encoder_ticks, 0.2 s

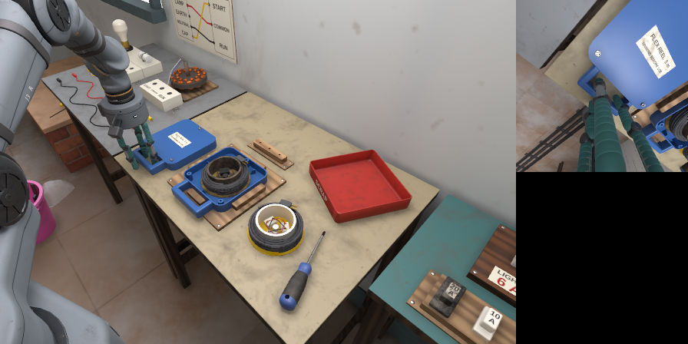R joints -46 20 61 76 -13 51 -55, 575 313 23, 0 0 -100, 93 -38 0, 46. Torso joints 799. Base. Camera 106 -282 594, 65 33 -68, 42 -91 -4
1525,2272,2744,2908,1896,2624,1426,46,799,0,0,2048

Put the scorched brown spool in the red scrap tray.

1529,2268,2747,2902,1898,2632,1420,46,799,0,0,2048
